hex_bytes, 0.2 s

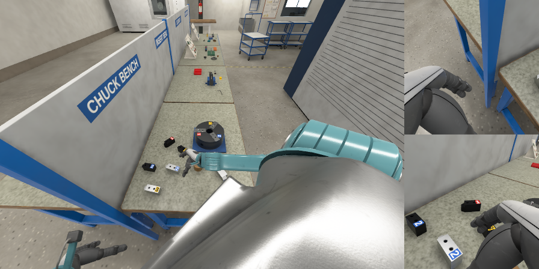R -97 603 359, -55 83 -12, -21 0 98, 96, tips 15 -9 124, 21 103 125, 4 104 125. L -276 515 30, 41 84 36, 91 -42 -6, 96, tips 15 12 123, 21 -106 124, 4 -106 125. Base. Head -45 47. Camera 743, 0 73 69, 100 0 0

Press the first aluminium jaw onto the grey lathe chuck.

5DD7E971C85D85B7780138008008008018177F5800800800800800800800800800000800800800800800800800800800800800800800800
